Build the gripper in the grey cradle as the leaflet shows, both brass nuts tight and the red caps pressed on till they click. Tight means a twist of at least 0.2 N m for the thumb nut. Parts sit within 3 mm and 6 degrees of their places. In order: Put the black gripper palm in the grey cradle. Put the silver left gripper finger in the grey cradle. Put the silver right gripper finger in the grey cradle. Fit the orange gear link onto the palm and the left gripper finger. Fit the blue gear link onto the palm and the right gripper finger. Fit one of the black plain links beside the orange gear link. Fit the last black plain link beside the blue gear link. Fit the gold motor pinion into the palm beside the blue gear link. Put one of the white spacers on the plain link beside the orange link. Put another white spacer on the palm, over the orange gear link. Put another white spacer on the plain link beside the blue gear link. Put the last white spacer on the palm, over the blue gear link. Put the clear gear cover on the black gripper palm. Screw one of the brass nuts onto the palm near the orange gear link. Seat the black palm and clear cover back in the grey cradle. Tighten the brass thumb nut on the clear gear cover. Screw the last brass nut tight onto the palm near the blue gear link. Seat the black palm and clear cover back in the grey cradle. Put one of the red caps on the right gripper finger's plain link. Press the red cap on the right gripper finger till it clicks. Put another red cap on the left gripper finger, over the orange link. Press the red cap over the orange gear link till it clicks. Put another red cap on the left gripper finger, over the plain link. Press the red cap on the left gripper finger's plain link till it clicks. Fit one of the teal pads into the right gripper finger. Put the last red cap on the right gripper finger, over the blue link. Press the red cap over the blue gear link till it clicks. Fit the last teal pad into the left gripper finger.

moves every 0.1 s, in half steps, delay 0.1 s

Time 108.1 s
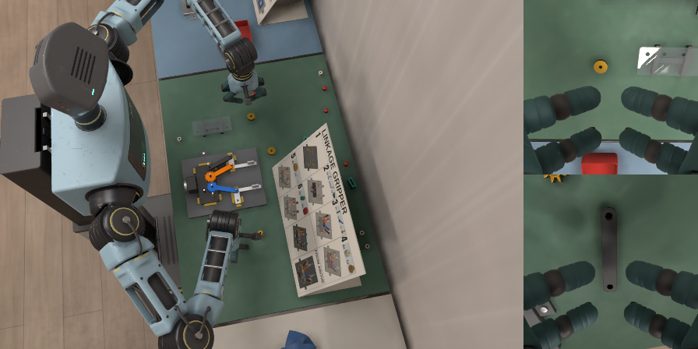C569 R471832328500600500492500400020t519482609i519518609m481518609r481482609e454750258 L481796432499600502402500482013t519515609i519485609m481485609r481514609e432728488

hold
R498508500
R498520500
R498534500500500498500
R498542500
R498544500e509514512
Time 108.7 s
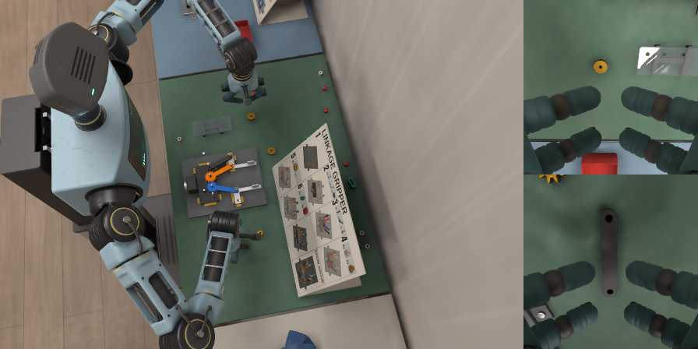C569 R471835328500600500492500400020t519482609i519518609m481518609r481482609e455752259 L481796432499600502402500482013t519515609i519485609m481485609r481514609e432728488

R498540500
R498534500
R498526499
R498518499
R498512500
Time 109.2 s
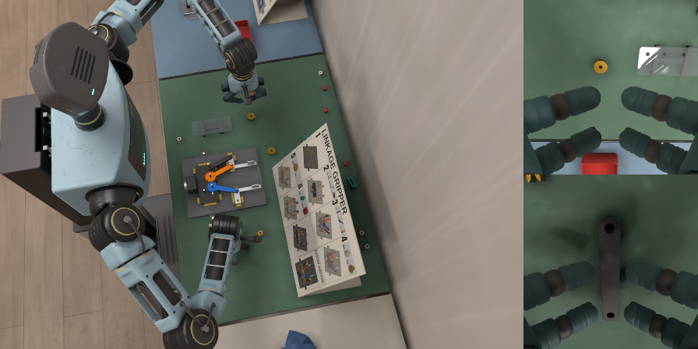C569 R471842328500600500492500400020t519482609i519518609m481518609r481482609e456754261 L481796432499600502402500482013t519515609i519485609m481485609r481514609e432728488

R498508500
hold
hold
hold
Rt500505500i500495500m500495500r500505500
hold
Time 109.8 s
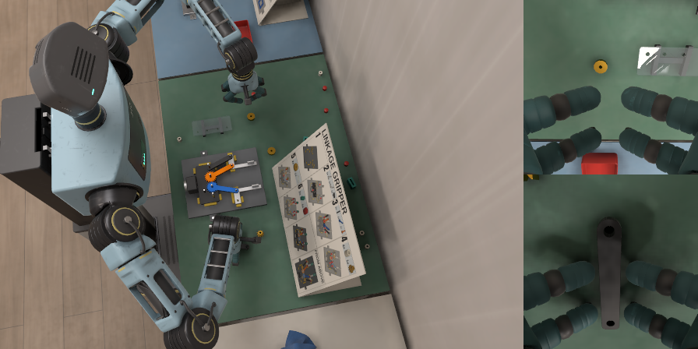C569 R471844328500600500492500400020t519482609i519518609m481518609r481482609e456755261 L481796432499600502402500482013t519515609i519485609m481485609r481514609e432728488

Rt500505500
Rt500505500i500495500m500495500r500505500
Rt500501500i500499500m500499500r500501500
Rt500501498i500498498m500498498r500502498
Rt500501498i500496497m500496497r500503497
hold
Ri500497498m500497498
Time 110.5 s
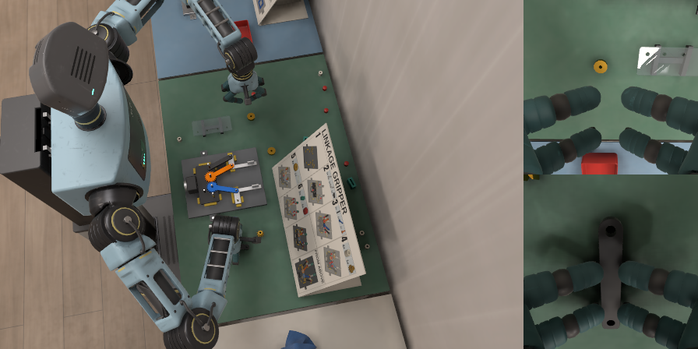C569 R471844328500600500492500400009t519488608i519513608m481513608r481487608e456755261 L481796432499600502402500482013t519515609i519485609m481485609r481514609e432728488

Rm500499499r500502499
Rt500502500i500498500m500498500r500502500
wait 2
R498492500i500497499r500503499
R498476500t500502500m500497499
R498448500t500502499i500496498m500496498r500504498
R498424500t500503498
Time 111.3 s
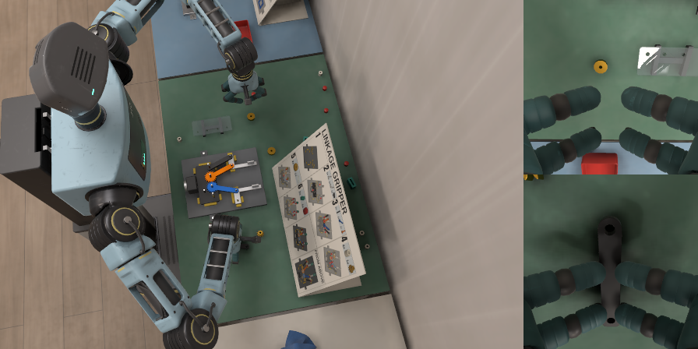C569 R471842328500600500492500400005t519489608i519511608m481511608r481489608e456755261 L481796432499600502402500482013t519515609i519485609m481485609r481514609e432728488

R496414507i500495497m500495497r500505497
R494418518500502500500
R491440546500504500500t500503498
R484462576499506502500
R476482613499508502500e575546589
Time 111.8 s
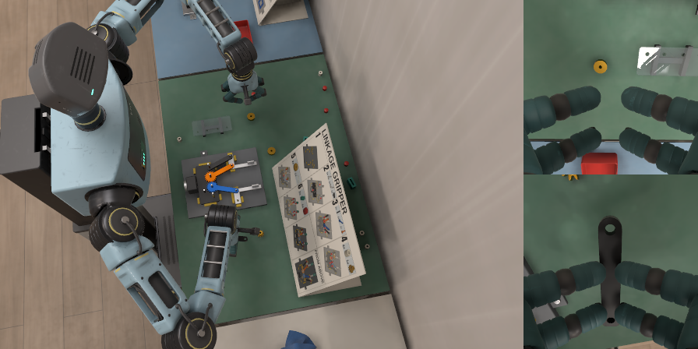C569 R470828331501600500491500400005t519489608i519511608m481511608r481489608e456750259 L481796432499600502402500482013t519515609i519485609m481485609r481514609e432728488

R472490639500508500500
R470496645500508500500
R472498637500508500500
R475502607502508500500
R481506575
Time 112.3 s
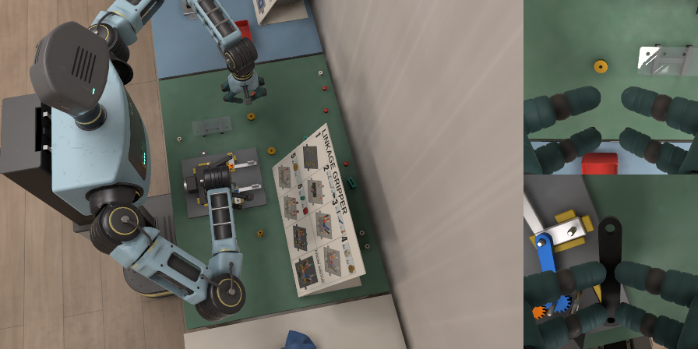C569 R465826358500600499485499401005t519489608i519511608m481511608r481489608e470761280 L481796432499600502402500482013t519515609i519485609m481485609r481514609e432728488

R488506542
hold
hold
L498498499
hold
hold
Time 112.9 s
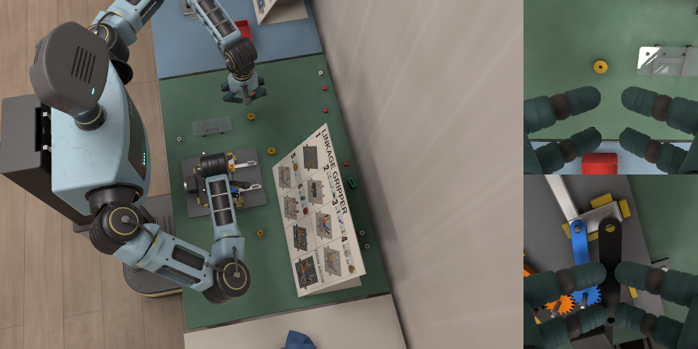C569 R463827365500600500483500401005t519489608i519511608m481511608r481489608e473765290 L481796432499600502402500482013t519515609i519485609m481485609r481514609e432728488

hold
hold
R500500498
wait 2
R499502496500500498500
R499506496
R499508496
R498510499
R498508499
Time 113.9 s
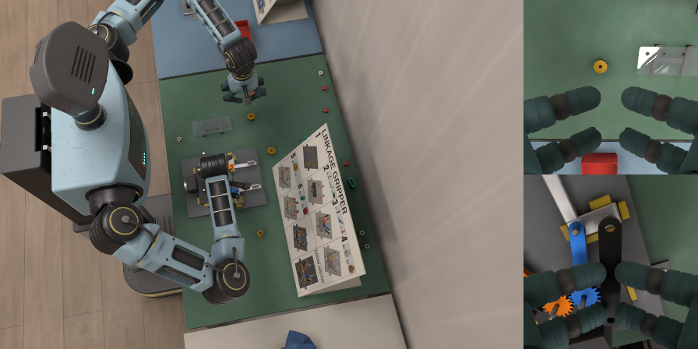C569 R464828365501600500484500401005t519489608i519511608m481511608r481489608e473765290 L481796432499600502402500482013t519515609i519485609m481485609r481514609e432728488

R498508500
hold
R500504498
hold
hold
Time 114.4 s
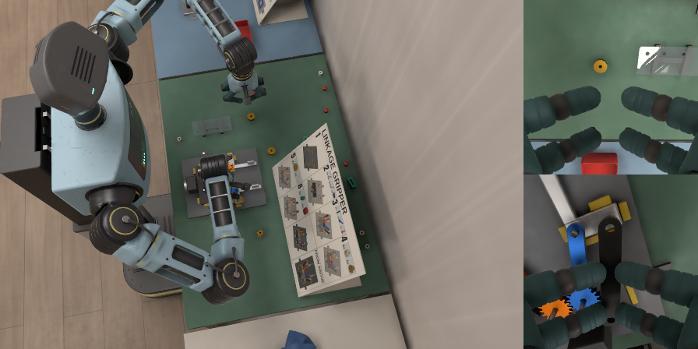C569 R464830365501600500484500401005t519489608i519511608m481511608r481489608e472765290 L481796432499600502402500482013t519515609i519485609m481485609r481514609e432728488

hold
R498504499500500498500
R498508499
R498510499
R498510499
R500510498
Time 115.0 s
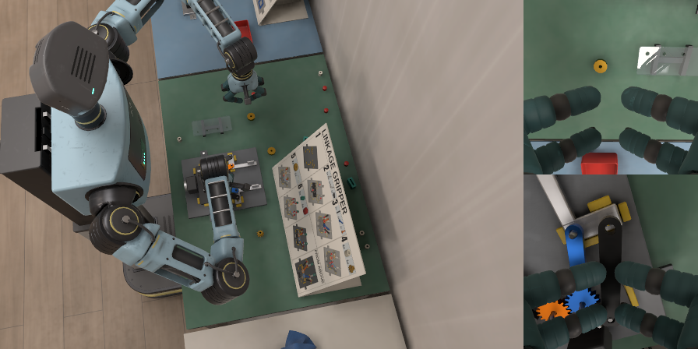C569 R464831365501600500483500401005t519489608i519511608m481511608r481489608e472766290 L481796432499600502402500482013t519515609i519485609m481485609r481514609e432728488

R500508498
R500508498
R498508499
hold
hold
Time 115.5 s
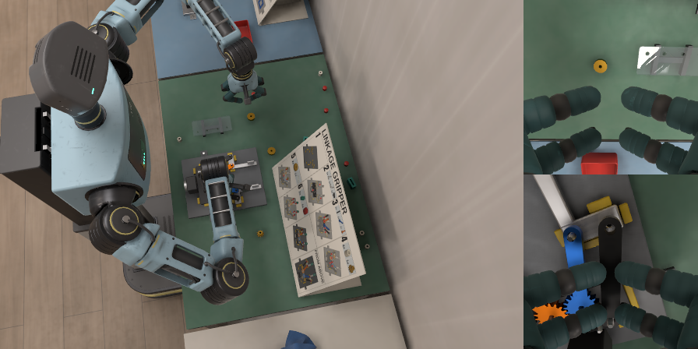C569 R464833365501600500483500401005t519489608i519511608m481511608r481489608e472766290 L481796432499600502402500482013t519515609i519485609m481485609r481514609e432728488

hold
hold
R498502499498500500500
R498504499
R498506499
R498506499
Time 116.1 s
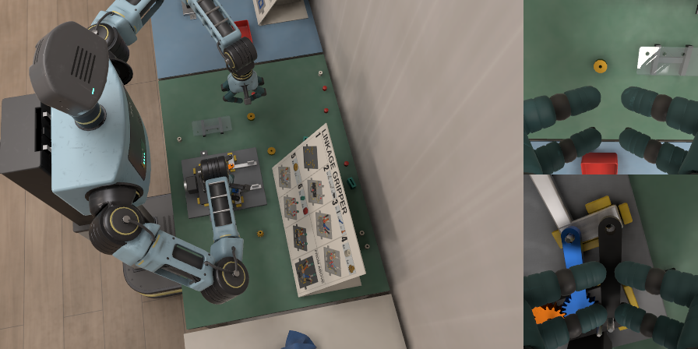C569 R464833365501600499483499401005t519489608i519511608m481511608r481489608e472767291 L481796432499600502402500482013t519515609i519485609m481485609r481514609e432728488

R498506499
R498506499
hold
hold
hold
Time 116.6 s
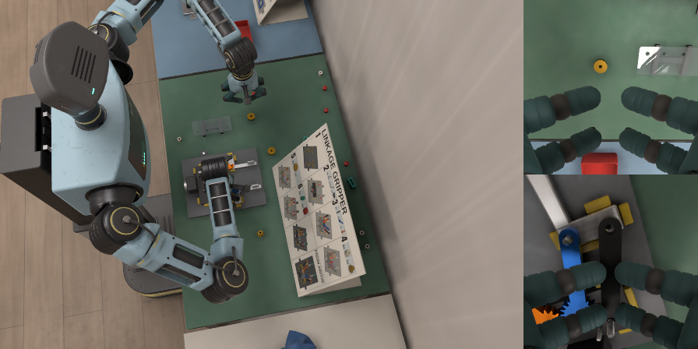C569 R464835365501600499483499401005t519489608i519511608m481511608r481489608e472767291 L481796432499600502402500482013t519515609i519485609m481485609r481514609e432728488

hold
R500504500
R500508500
R500516500
R498520499
R498518499
R498514499
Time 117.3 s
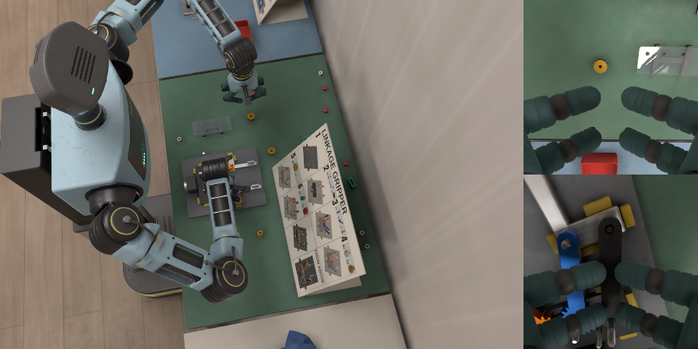C569 R464837365501600499483499401005t519489608i519511608m481511608r481489608e471768291 L481796432499600502402500482013t519515609i519485609m481485609r481514609e432728488

hold
hold
R500502498
hold
hold
hold
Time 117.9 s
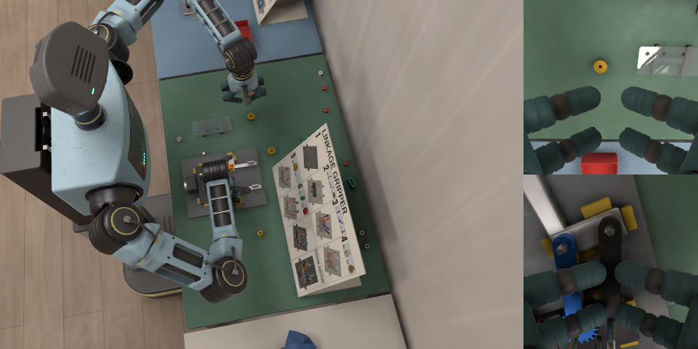C569 R464839365501600499483499401005t519489608i519511608m481511608r481489608e471769291 L481796432499600502402500482013t519515609i519485609m481485609r481514609e432728488

Ri500496497m500496497r500504498
Rt500501499i500499499m500499499r500501499
Rt500499500i500501500m500501500r500499500
Rt500497500i500503500m500503500r500497500
hold
Rt500497500i500503500m500503500
Rt500498501m500502501r500498501
Ri500502501
R498496500
R498486500
R498474499m500501500
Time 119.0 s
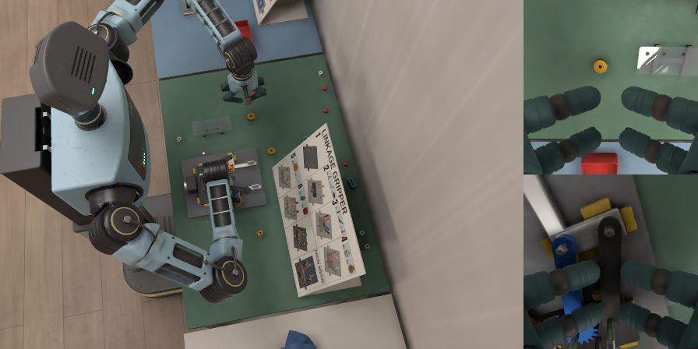C569 R464839365501600499483499401013t519485609i519515609m481514609r481486609e471769291 L481796432499600502402500482013t519515609i519485609m481485609r481514609e432728488

R501458496
R506448492
R524440480
R539442466
R546448460
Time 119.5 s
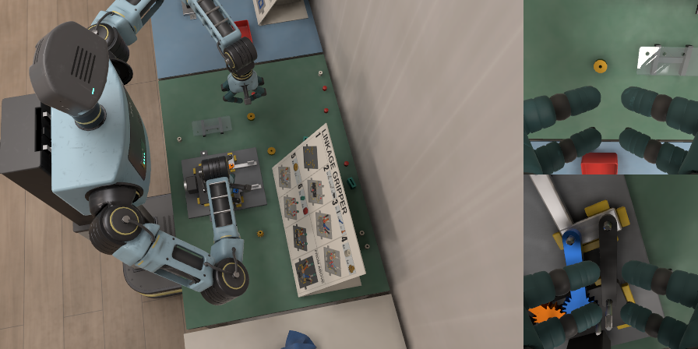C569 R464832365501600499483499401014t519485609i519515609m481515609r481486609e472766289 L481796432499600502402500482013t519515609i519485609m481485609r481514609e432728488

R540458463
R527472475
R513486486
hold
hold
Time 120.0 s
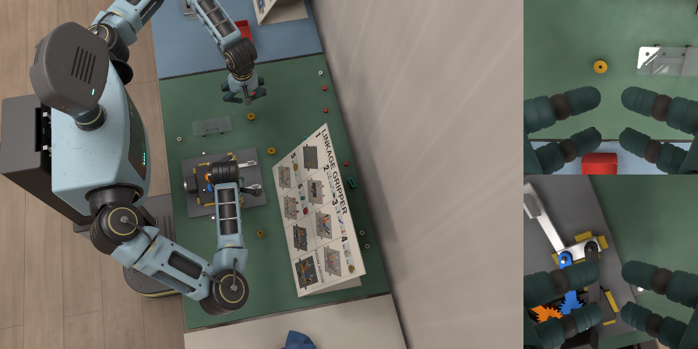C569 R472823358501600499484499401014t519485609i519515609m481515609r481486609e472760283 L481796432499600502402500482013t519515609i519485609m481485609r481514609e432728488

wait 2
Rt500498503i500502503m500502503r500498503
Rt500488514i500512514m500512514r500487514
Rt500471521i500531522m500531522r500469522
Rt500460518i500543519m500543519r500456519
Rt500462508i500538509m500538510r500461510
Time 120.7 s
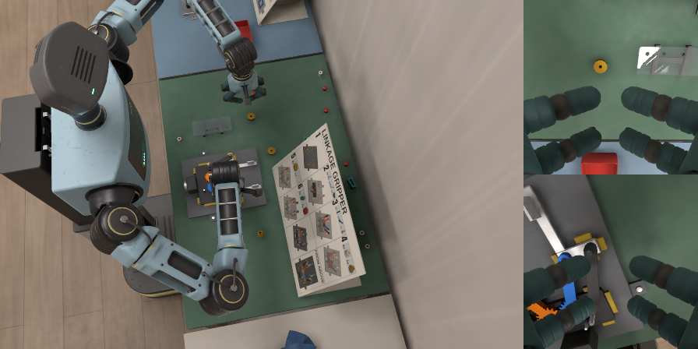C569 R472823358501600499483499401037t519473623i519526622m481526622r481474622e472760283 L481796432499600502402500482013t519515609i519485609m481485609r481514609e432728488

Ri500522502m500522502r500477502
Rt500489499i500512499m500512499r500488499
Ri500506499
hold
Rt500512500i500489500m500489500r500511500
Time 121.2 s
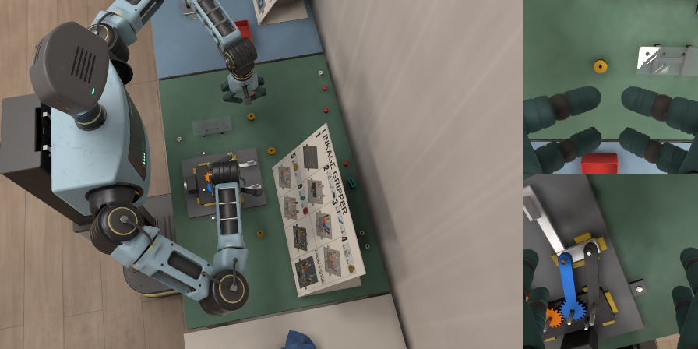C569 R472823358501600499483499401112t519434631i519565631m481565631r481434631e472760283 L481796432499600502402500482013t519515609i519485609m481485609r481514609e432728488

R500498498500498500500
R501498496500494498500t500511499i500489499m500489499r500511499
R505498495499490496500t500510499i500490499m500491499r500510499
R506500492498484492500t500512500i500490500m500490500r500510500
R508500490500478490500t500513500i500488500m500488500r500512500
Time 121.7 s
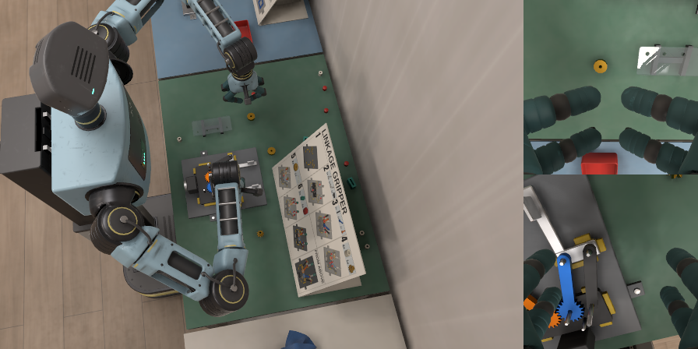C569 R473823358502600498487499401084t519450631i519551631m481551631r481449631e472759283 L481796432499600502402500482013t519515609i519485609m481485609r481514609e432728488

R511500487499474488500t500513500i500488500m500488500r500512500
R513498485501468485500t500512500i500489500m500489500r500511500
R516498482500464484500t500512500i500489500m500489500r500511500
R520498479502460481500t500512500i500488500m500488500r500512500
R523500478503458481500t500512500i500488500m500488500r500512500
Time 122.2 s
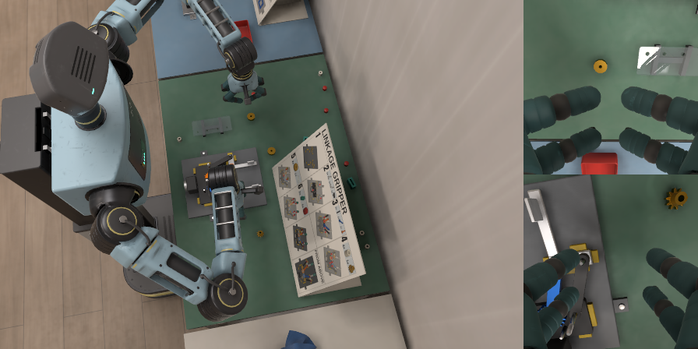C569 R476823355512599500507499400049t519470631i519535631m481535631r481465631e472757280 L481796432499600502402500482013t519515609i519485609m481485609r481514609e432728488

R525500475503456481500t500505500i500488500m500488500r500512500
R526500473505456480500t500505500i500493500m500489500r500511500
R526498473506456482500t500503500i500494500m500494500r500506500
R528500471508456482500i500495499m500496499r500504499
R528500471508456482500t500509497i500486495m500487495r500513495
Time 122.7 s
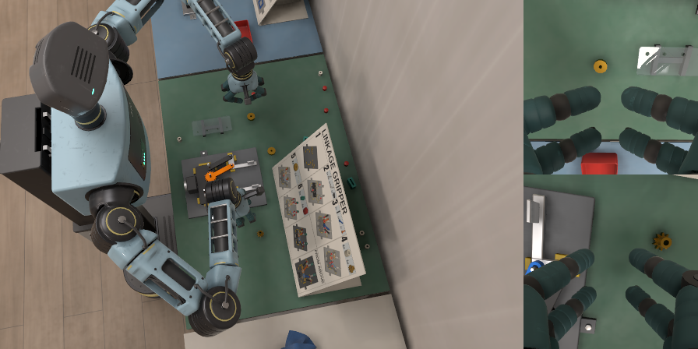C569 R482823350523597508536499407026t519480631i519522631m481521631r481479631e468753272 L481796432499600502402500482013t519515609i519485609m481485609r481514609e432728488

R530500470510456481500t500501500i500498500m500499500r500501500
R528500471510456483500m500501501
R528498473512458483500r500495502
R526498473513458485500
R524498473513458485500
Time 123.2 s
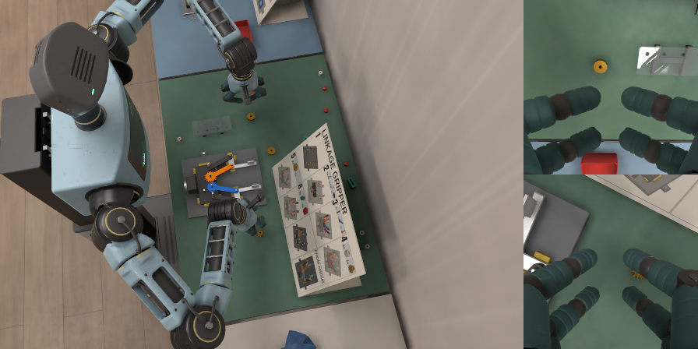C569 R487823346529593521560499420020t519482631i519518631m481518631r481482631e461748262 L481796432499600502402500482013t519515609i519485609m481485609r481514609e432728488

R523500476513458486500
R520500479514462488500
R518500481514466490500
R515500486513472493500
R512498489509476494500
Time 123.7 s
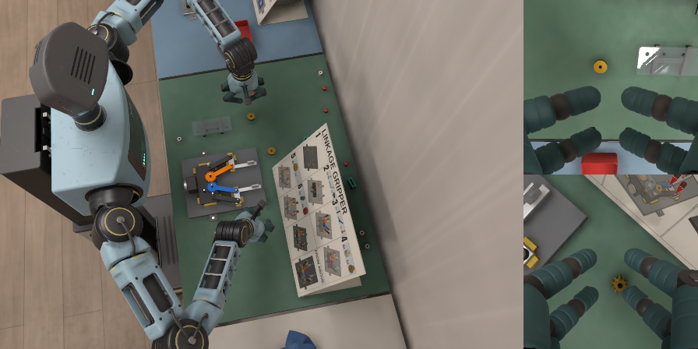C569 R492823341529588539581500441021t519481631i519519631m481519631r481481631e453743255 L481796432499600502402500482013t519515609i519485609m481485609r481514609e432728488

R510498491507482494500
R507500494505488497500
hold
R500500498502496500500
hold
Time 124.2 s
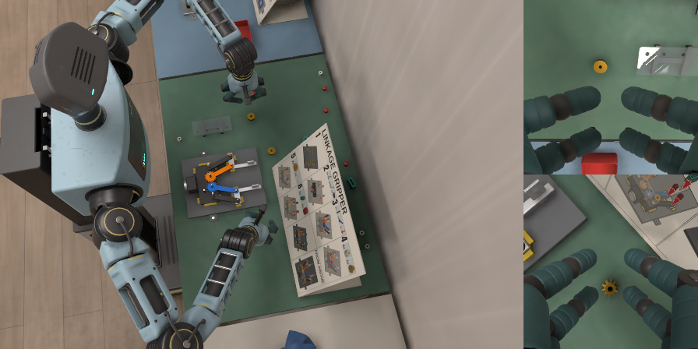C569 R494823340527585545586500449021t519481631i519519631m481519631r481481631e450742253 L481796432499600502402500482013t519515609i519485609m481485609r481514609e432728488

hold
hold
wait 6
R496508501
R497520503
R497534503
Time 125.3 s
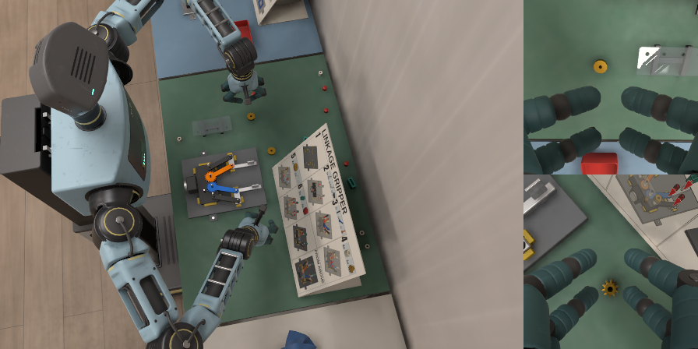C569 R494824340526585546587500450021t519481631i519519631m481519631r481481631e450742253 L481796432499600502402500482013t519515609i519485609m481485609r481514609e432728488

R496542501
R496542501e518514514
R498540499
R498532500
R498526500
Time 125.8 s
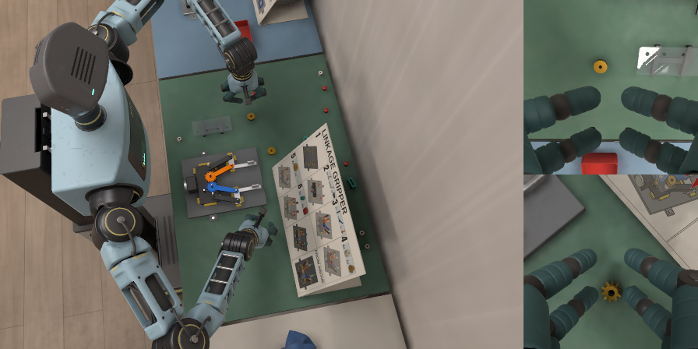C569 R494832340526585546587500450021t519481631i519519631m481519631r481481631e453744255 L481796432499600502402500482013t519515609i519485609m481485609r481514609e432728488

R498518500
R498512500
R498506500500502498500
hold
hold
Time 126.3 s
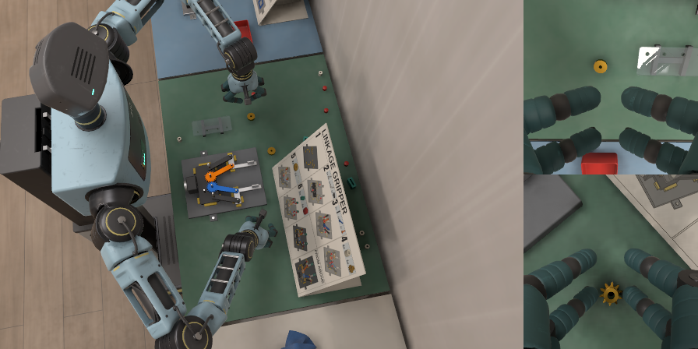C569 R494835340527585546587500450021t519481631i519519631m481519631r481481631e454746256 L481796432499600502402500482013t519515609i519485609m481485609r481514609e432728488

R498500499500500500500
hold
hold
R498500500
Rt500505500i500495500m500495500r500505500
hold
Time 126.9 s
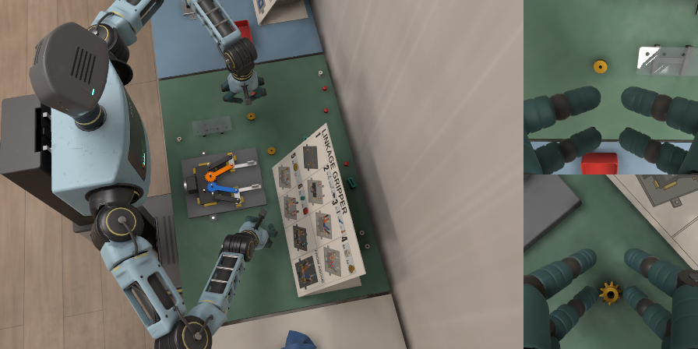C569 R494835340527585546586500450021t519481631i519519631m481519631r481481631e454746256 L481796432499600502402500482013t519515609i519485609m481485609r481514609e432728488

Rt500505500i500495500m500494500r500505500
Rt500505500i500495500m500494500r500505500
Rt500501499i500498499m500498499r500502499
Rt500502499i500495498m500496498r500504498
Rm500496498
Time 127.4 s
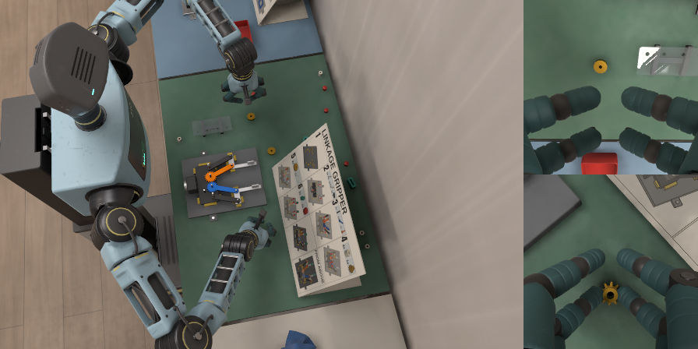C569 R494835340527585546586500450008t519488631i519512631m481513632r481487631e454746256 L481796432499600502402500482013t519515609i519485609m481485609r481514609e432728488

Rt500502500i500496499m500495499r500505499
Rt500502500
Ri500499500
hold
Rm500496498
hold
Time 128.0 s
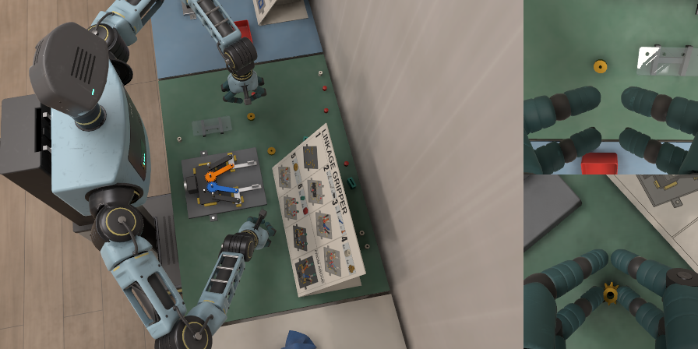C569 R494835340527585546586500450001t519491630i519508630m481512631r481487631e454746256 L481796432499600502402500482013t519515609i519485609m481485609r481514609e432728488

hold
hold
hold
R498488500
R498472500
R498446500
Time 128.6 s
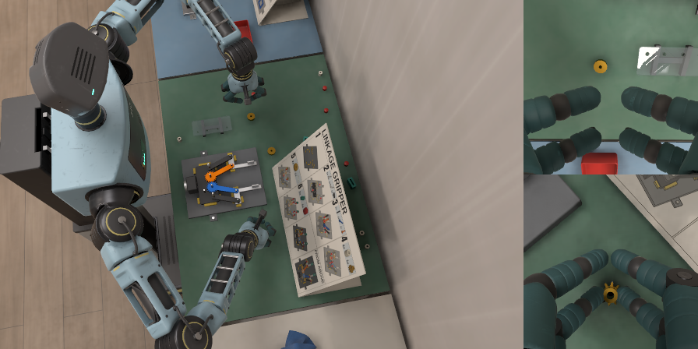C569 R494835340527585546586500450001t519491630i519508630m481512631r481487631e454746256 L481796432499600502402500482013t519515609i519485609m481485609r481514609e432728488

R496424501
R491416504500496500500
R481422513500490500500
R460444530500476500500
R435466547500462500500
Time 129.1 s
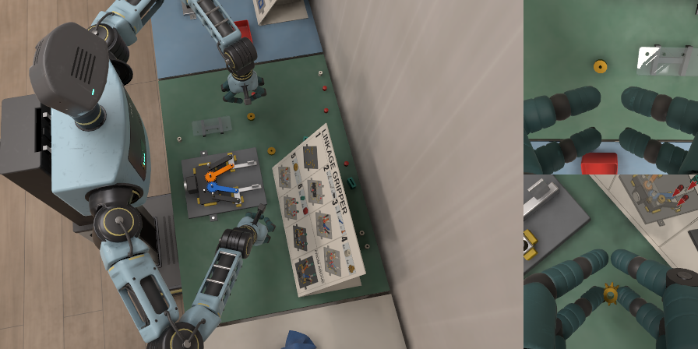C569 R493822341526585546587499451001t519491630i519508630m481512631r481487631e450741253 L481796432499600502402500482013t519515609i519485609m481485609r481514609e432728488

R407484568500448500500
R383492584500438500500e542514527
R367496596500434502500e560522543
R360498602500432502500e574528560
R362498600500432502500
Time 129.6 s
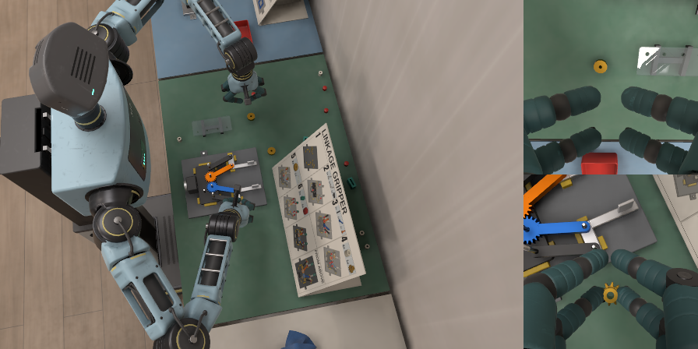C569 R478818352512585551598499478001t519491630i519508630m481512631r481487631e455742256 L481796432499600502402500482013t519515609i519485609m481485609r481514609e432728488

R369500594500434502500
R389510578500442500500
R412524561500452500500
R442532539502468500500
R466534521502480501500
